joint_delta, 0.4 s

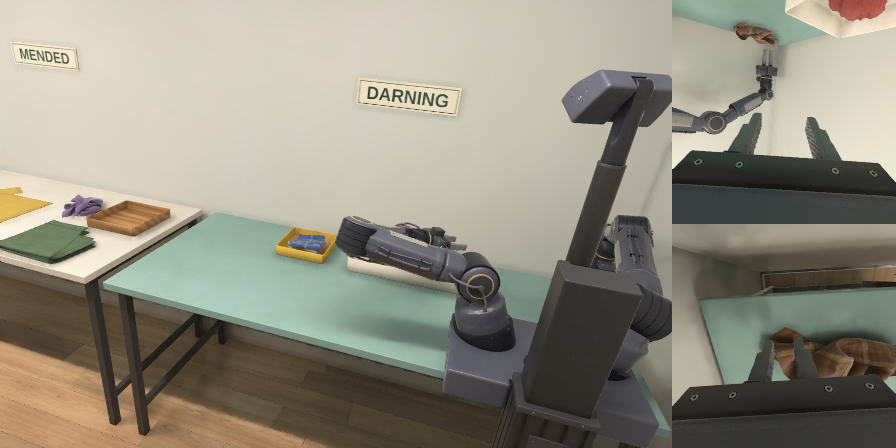R joints 0 73 -30 38 10 68 75, 668 -301 65, 0 0 -100, -100 -4 0, 24. L joints 105 56 82 124 -165 -36 -110, 395 247 253, 57 -80 -17, 82 58 0, 55. Torso joints 559. Base. Camera -1005 311 861, 89 24 -40, 29 -95 8

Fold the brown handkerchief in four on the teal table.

R503509500498501493505500 B500500500
